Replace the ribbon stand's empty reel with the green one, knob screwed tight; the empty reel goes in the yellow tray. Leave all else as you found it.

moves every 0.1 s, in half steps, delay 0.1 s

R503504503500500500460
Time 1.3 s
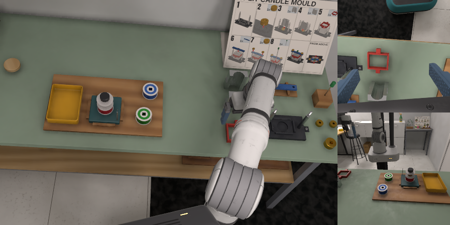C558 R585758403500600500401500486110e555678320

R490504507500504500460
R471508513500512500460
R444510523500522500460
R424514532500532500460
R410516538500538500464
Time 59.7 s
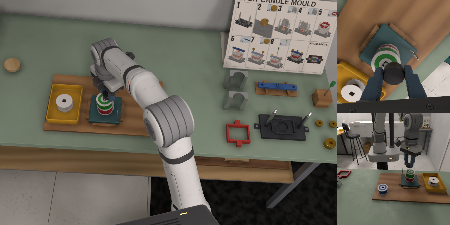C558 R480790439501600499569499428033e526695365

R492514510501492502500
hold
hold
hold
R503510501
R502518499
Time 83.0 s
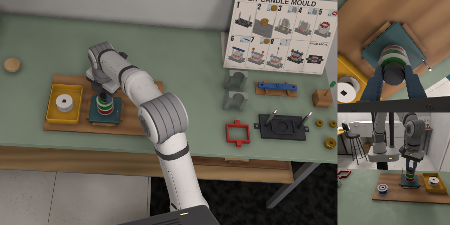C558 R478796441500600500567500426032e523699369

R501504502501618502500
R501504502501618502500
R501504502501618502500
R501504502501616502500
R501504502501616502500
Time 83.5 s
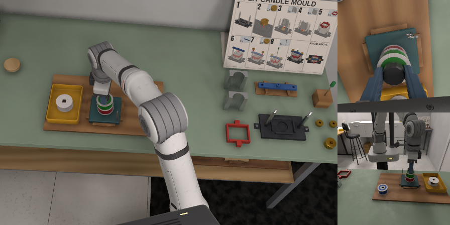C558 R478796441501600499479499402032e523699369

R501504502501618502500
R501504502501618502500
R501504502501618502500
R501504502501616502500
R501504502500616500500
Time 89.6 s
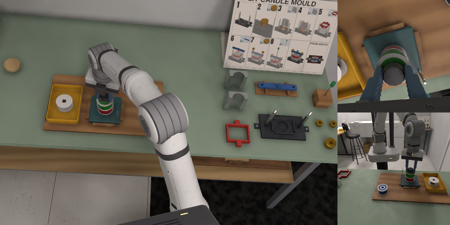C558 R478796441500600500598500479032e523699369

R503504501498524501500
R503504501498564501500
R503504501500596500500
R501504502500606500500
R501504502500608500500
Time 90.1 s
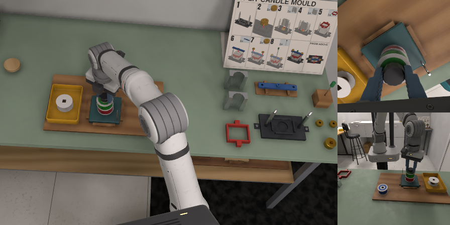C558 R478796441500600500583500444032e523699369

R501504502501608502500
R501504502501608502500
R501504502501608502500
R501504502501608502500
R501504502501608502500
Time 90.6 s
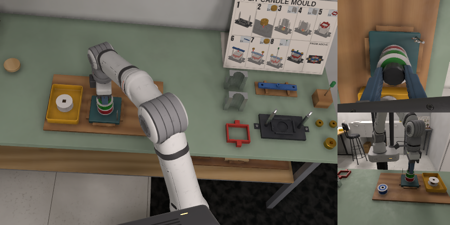C558 R478797441501600500491500400032e523699369

R501504502501608502500
R501504502501608502500
R501504502501608502500
R501504502501608502500
R501504502501608502500
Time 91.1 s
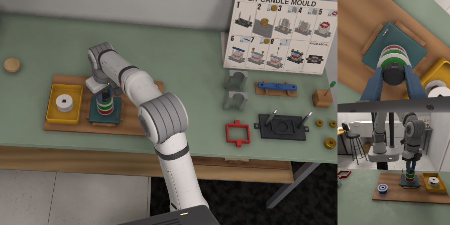C558 R478797441500600500413500451032e523699369

R501504502499608503500
R501504502499608503500
R501504502499610503500
R501504502499610503500
R501504502501608502500
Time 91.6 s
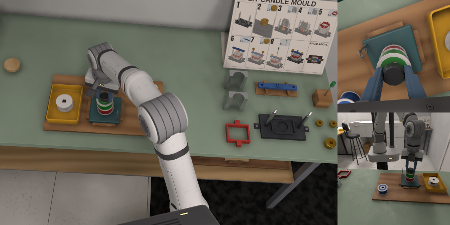C558 R478797441501600500406501535032e522699369

R501504502501608502500
R501504502501608502500
R501504502501600502500
R501504502501586502500
R501504502501568502500
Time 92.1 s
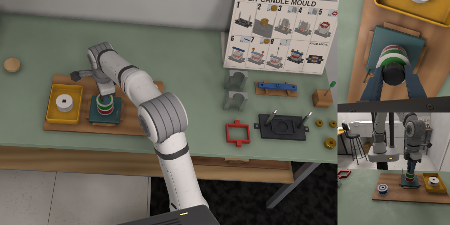C558 R478797441501600499473501596032e522699369

R501504502503554501500
R501504502503538501500
hold
hold
hold
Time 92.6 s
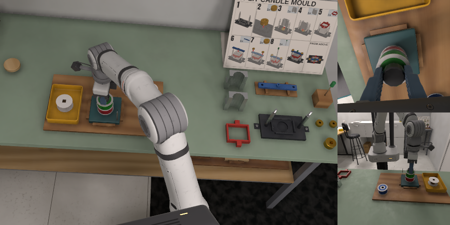C558 R477797441500600500512500599032e523699369

R504504500500504500524
hold
hold
R502502504
hold
hold
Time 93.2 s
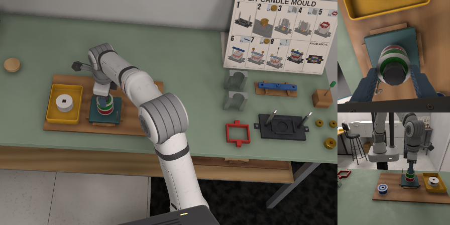C558 R478797441500600500513500599056e523699369

R503492501
R503474501
R501448502
R499426503
R493410503
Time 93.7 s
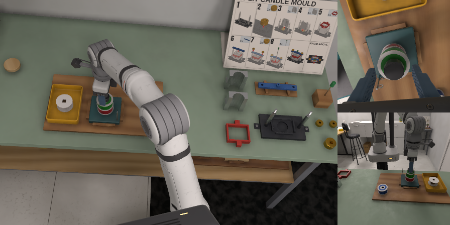C558 R477791441500600500514500599056e524697367

R486408504
R483422506
R485442505
R491468504
R497488503
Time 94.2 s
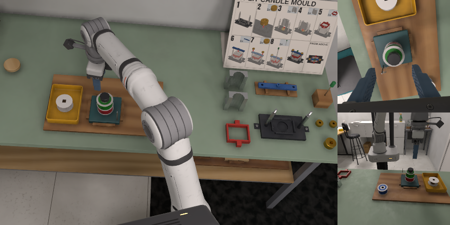C558 R474770441500600501513499599056e524695363

hold
R501504502
hold
hold
hold
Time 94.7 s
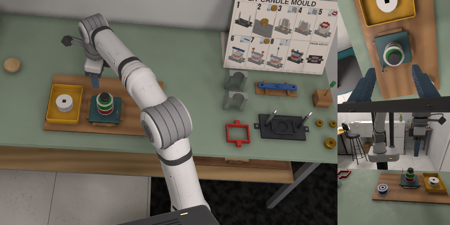C558 R473768441500600500513500599056e524695364

hold
hold
hold
hold
hold
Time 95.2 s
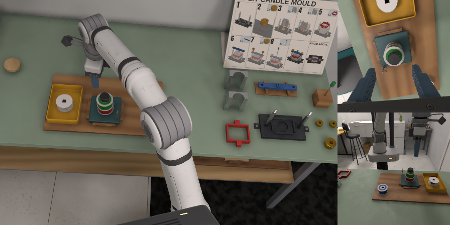C558 R473768441500600500513500599056e524695364

done
